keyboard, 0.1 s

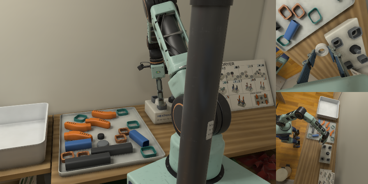R 117 448 1087, 14 99 1, 3 -1 100, 50. Base. Camera 608, 0 35 94, 100 -1 0

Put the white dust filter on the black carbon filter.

> d7 r3 w14 q4 l1 x9
